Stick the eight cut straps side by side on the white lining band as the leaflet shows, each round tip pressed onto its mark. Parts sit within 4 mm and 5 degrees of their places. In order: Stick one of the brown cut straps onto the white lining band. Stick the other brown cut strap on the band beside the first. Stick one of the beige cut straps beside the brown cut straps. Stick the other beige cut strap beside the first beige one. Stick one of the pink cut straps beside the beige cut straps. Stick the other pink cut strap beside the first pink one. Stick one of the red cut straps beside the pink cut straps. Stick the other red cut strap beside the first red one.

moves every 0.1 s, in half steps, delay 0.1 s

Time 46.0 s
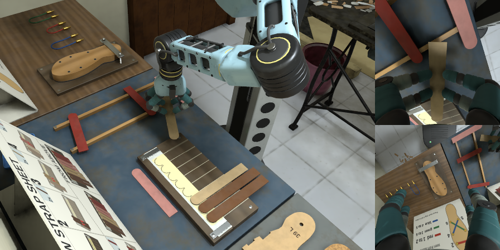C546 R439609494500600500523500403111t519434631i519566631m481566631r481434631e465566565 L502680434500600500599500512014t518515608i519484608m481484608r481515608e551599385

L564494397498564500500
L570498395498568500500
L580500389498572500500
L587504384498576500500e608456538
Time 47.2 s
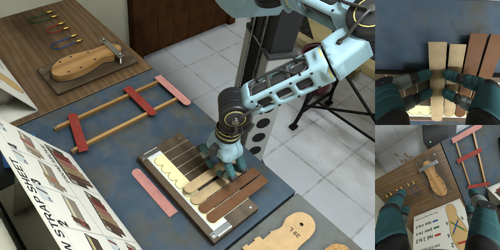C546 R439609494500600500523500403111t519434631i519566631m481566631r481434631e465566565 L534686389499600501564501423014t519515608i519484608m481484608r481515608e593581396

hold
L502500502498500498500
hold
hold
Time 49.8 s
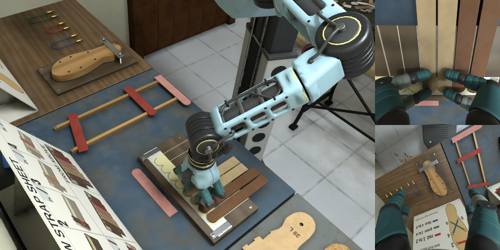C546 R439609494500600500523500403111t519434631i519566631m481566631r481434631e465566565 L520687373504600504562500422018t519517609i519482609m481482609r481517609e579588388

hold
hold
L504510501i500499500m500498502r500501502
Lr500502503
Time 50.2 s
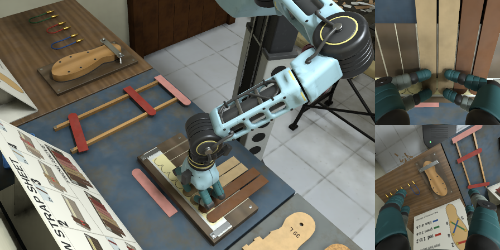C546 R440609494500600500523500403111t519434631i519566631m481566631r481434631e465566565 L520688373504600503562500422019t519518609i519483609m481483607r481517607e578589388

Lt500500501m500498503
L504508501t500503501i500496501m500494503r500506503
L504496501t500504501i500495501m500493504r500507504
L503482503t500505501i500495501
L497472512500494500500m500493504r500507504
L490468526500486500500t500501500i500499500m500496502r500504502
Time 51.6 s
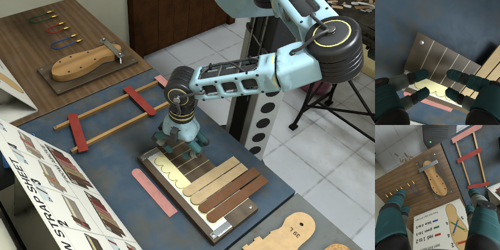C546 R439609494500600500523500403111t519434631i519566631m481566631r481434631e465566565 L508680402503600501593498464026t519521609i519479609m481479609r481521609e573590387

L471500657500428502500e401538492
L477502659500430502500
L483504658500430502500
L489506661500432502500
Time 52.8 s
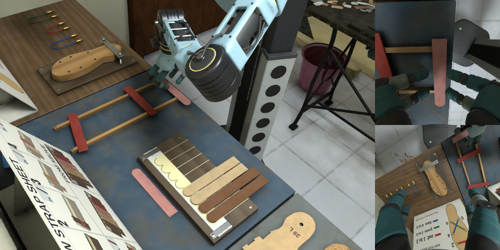C546 R439609494500600500523500403111t519434631i519566631m481566631r481434631e465566565 L500685471500600499579500561026t519521609i519479609m481479609r481521609e523616400

hold
L502500500
hold
hold
L502512500500498500500
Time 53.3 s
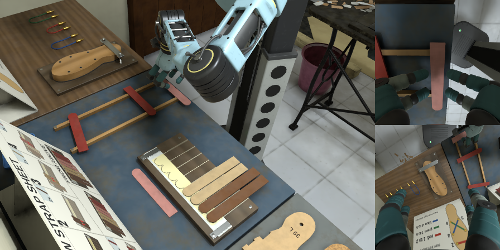C546 R439609494500600500523500403111t519434631i519566631m481566631r481434631e465566565 L500686472500600500578500562026t519521609i519479609m481479609r481521609e522617400

L504522499
L504526499
L502522498
L500514500
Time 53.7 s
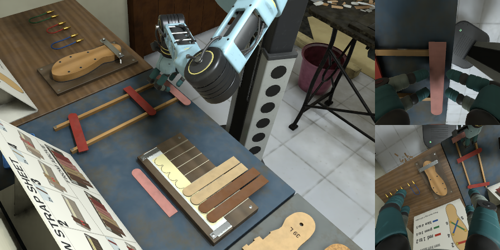C546 R439609494500600500523500403111t519434631i519566631m481566631r481434631e465566565 L500690471500600500578500563026t519521609i519479609m481479609r481521609e523618401

hold
hold
hold
Lt500495500i500505500m500505500r500495500
hold
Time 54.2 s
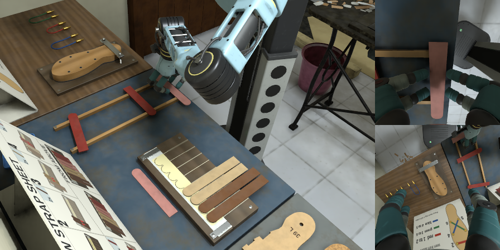C546 R439609494500600500523500403111t519434631i519566631m481566631r481434631e465566565 L500691471500600500578500563026t519521609i519479609m481479609r481521609e523619401

Lt500495500i500505500m500505500r500495500
L502500500t500499500i500501500m500501500r500499500
Lt500498498i500504497m500504497r500496497
hold
L502500500
L502494498t500498499i500504499m500503499r500497499
L502486492500502500500t500498499i500503499m500503499r500497499
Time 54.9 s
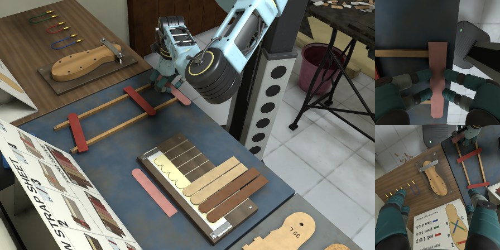C546 R439609494500600500523500403111t519434631i519566631m481566631r481434631e465566565 L500691471500600500578500563016t519516608i519484608m481484607r481516607e523619401

L499472475500512500500t500497499i500504498r500496498
L498464452500522500500m500504498
L497462423500538500500i500505497m500505497r500495497
L499464402500548500500t500496498i500506497m500506497r500494497
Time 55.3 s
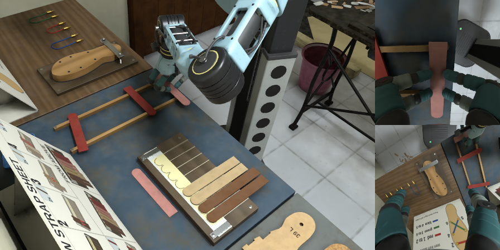C546 R439609494500600500523500403111t519434631i519566631m481566631r481434631e465566565 L500686466500600500582500557015t519516608i519484608m481484608r481516608e528613395

L503470384498558500500i500506496m500506496r500494496
L509476377498562500500t500495497i500507496m500507496r500493496
L516482372498566500500i500508495m500508495r500492495
L523484370498570500500
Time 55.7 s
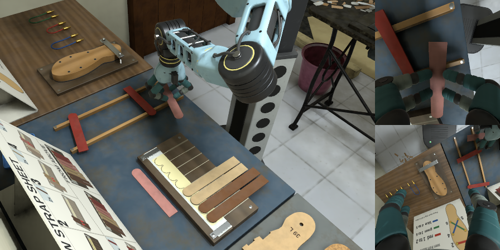C546 R439609494500600500523500403111t519434631i519566631m481566631r481434631e465566565 L500682449500600500595500531015t519516608i519484608m481484608r481516608e541605388

L531488368498574500500
L540492365498578500500
L554498360498582500500
L567502357498586500500e621454519
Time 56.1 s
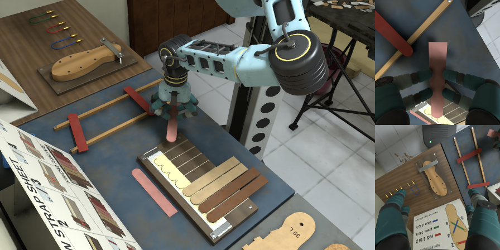C546 R439609494500600500523500403111t519434631i519566631m481566631r481434631e465566565 L505680427500600501599500490015t519516608i519484608m481484608r481516608e562595385

L583510359498590500500e614458529
L591516367498588500500
L584522392498576500500
L566526423498556500500
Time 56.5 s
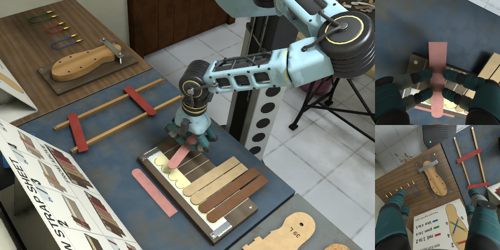C546 R439609494500600500523500403111t519434631i519566631m481566631r481434631e465566565 L517681403500600501582501443014t519516608i519485608m481484608r481516608e582587390

L543524454498536500500
L524520477
L510510492498508500500
L504504499
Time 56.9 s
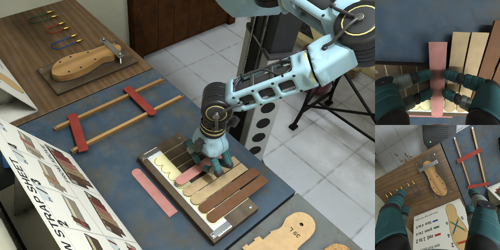C546 R439609494500600500523500403111t519434631i519566631m481566631r481434631e465566565 L526686392500600501564501423014t519516608i519484608m481484608r481516608e587584392

hold
hold
hold
hold
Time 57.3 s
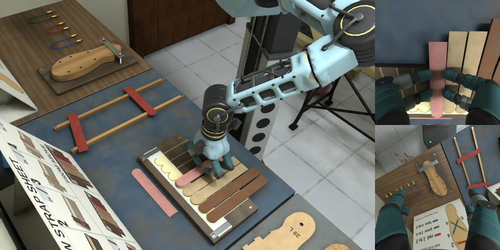C546 R439609494500600500523500403111t519434631i519566631m481566631r481434631e465566565 L527686392500600500564500423015t519516608i519484608m481484608r481516608e587584392

hold
hold
L499498504
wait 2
L502498502
hold
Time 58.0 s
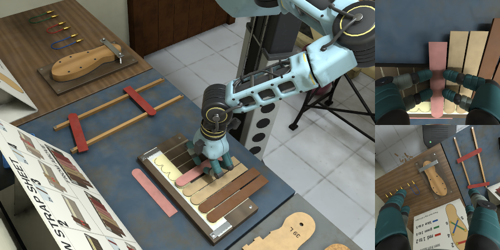C546 R439609494500600500523500403111t519434631i519566631m481566631r481434631e465566565 L526686392500600500564500423015t519516608i519484608m481484608r481516608e587584392

hold
L502506502
L502512502500502500500
L502512502
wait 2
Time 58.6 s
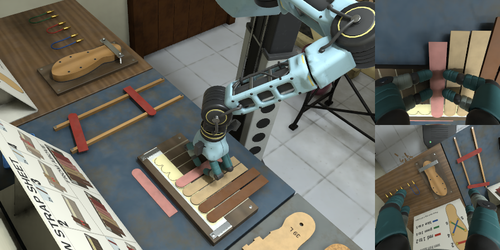C546 R439609494500600500523500403111t519434631i519566631m481566631r481434631e465566565 L527688392500600500563500422015t519516608i519484608m481484608r481516608e586585391

hold
Lt500496498i500507496m500506496r500494497
Lt500499499i500502499m500502499r500498499
L498498500t500501500i500499500m500499500r500501500
L486492489
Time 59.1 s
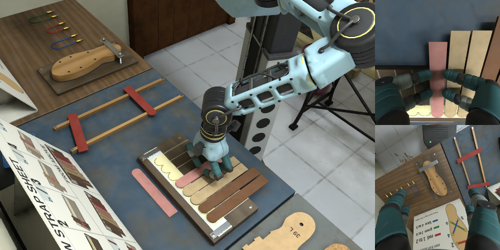C546 R439609494500600500523500403111t519434631i519566631m481566631r481434631e465566565 L527688392500600500563500422015t519516608i519484608m481484608r481516608e586585391

L471486475502500498500t500501500r500501500
L461484456503500497500t500501500i500498500m500499500r500501500
L457488443503500495500m500499501r500501501
L458492441503500495500t500501501i500499501m500499501r500501501
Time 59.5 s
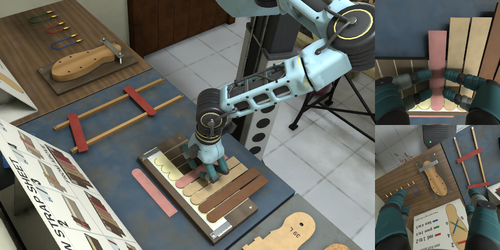C546 R439609494500600500523500403111t519434631i519566631m481566631r481434631e465566565 L523687388501600501563500422017t519517608i519483608m481484608r481517608e583586390

L462496449503500497500m500499501
L474502468
L489508485r500501500
L499514496
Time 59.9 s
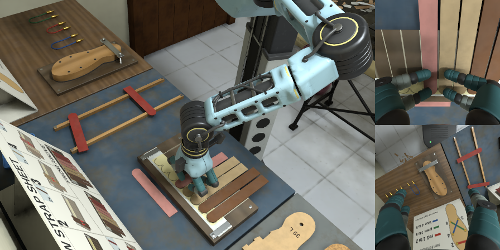C546 R439609493500600500523500403111t519434631i519566631m481566631r481434631e465566565 L516686379504600504563500422019t519518609i519482609m481483609r481517609e577589388

L502518500
L502514502
L502512502m500499501
L502510502500500498500r500501502
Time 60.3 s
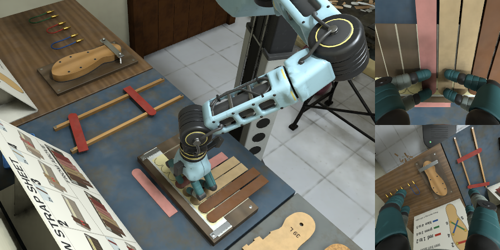C546 R440609494500600500523500403111t519434631i519566631m481566631r481434631e465566565 L516688379503600503563500422019t519518609i519482609m481483608r481517608e576589387

Lt500501500i500499500m500498502
hold
Lm500498503r500501503
L502502500t500504500i500495500m500494503r500505503
L502488500t500505501i500495501m500493504r500506504
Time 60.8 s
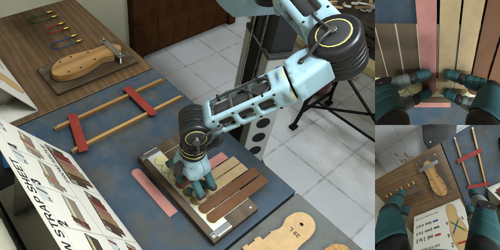C546 R440609494500600500523500403111t519434631i519566631m481566631r481434631e465566565 L516688379503600503563500422020t519519609i519482609m481483607r481517607e576589387

L500476502500496498500m500492504
L494466501500486500500t500501500i500499500m500493503r500506503
L483462502498470500500t500499500m500499500r500501500
L469464499498448500500i500501500m500502499r500499499
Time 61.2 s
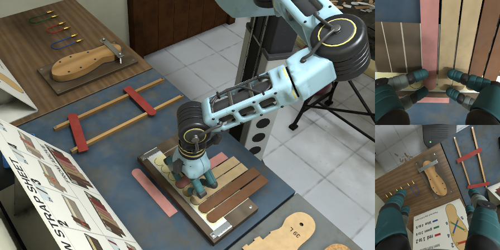C546 R439609493500600500523500403111t519434631i519566631m481566631r481434631e465566565 L515685378504600503566500425028t519522609i519478609m481476611r481523611e577589388

L453472498496426499500m500503498r500498498
L440480493496404499500
L430488493496392501500
L428494492496386501500
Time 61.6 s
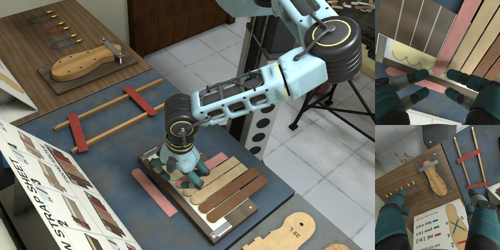C546 R439609494500600500523500403111t519434631i519566631m481566631r481434631e465566565 L507680377503600502592498461026t519521609i519479609m481478609r481522609e573590387

L426502494495384503500r500499500
L428512494495384503500
L431522495495392503500
L442532495495406503500e437522498
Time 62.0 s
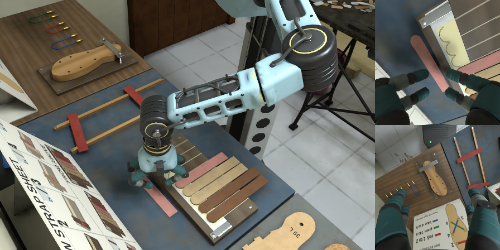C546 R439609494500600500523500403111t519434631i519566631m481566631r481434631e465566565 L493682375501600501594498535026t519521609i519479609m481478609r481521609e561594385

L458536497497430503500e447516500
L474534498498456502500
L488526499498478502500
L498516502
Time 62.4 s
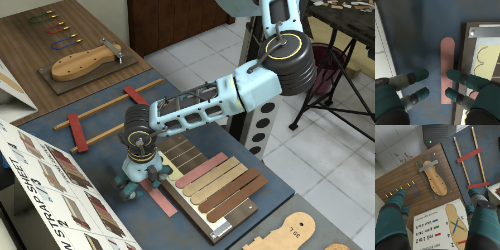C546 R439609493500600500523500403111t519434631i519566631m481566631r481434631e465566565 L487687374501600501578499562026t519521609i519479609m481478609r481521609e554596385

hold
hold
hold
L502510502500498502500
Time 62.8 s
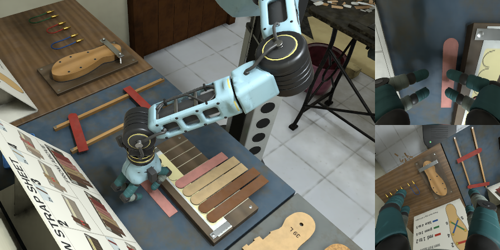C546 R439609494500600500523500403111t519434631i519566631m481566631r481434631e465566565 L486689374500600500577500564026t519521609i519479609m481478609r481521609e553597385

L502522500
L502526500
L502522500
L502514502
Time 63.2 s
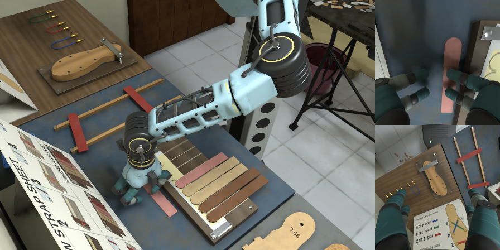C546 R439609494500600500523500403111t519434631i519566631m481566631r481434631e465566565 L486692374500600500576500564026t519521609i519479609m481478609r481521609e552598385

hold
hold
Lr500501501
hold
Lr500502501
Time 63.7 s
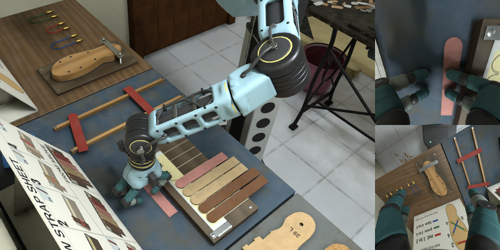C546 R439609494500600500523500403111t519434631i519566631m481566631r481434631e465566565 L487693374500600500577500564025t519520608i519479609m481478609r481520608e552599385

L495504497
L484502488r500502502
L476502480t500501502
L471502475
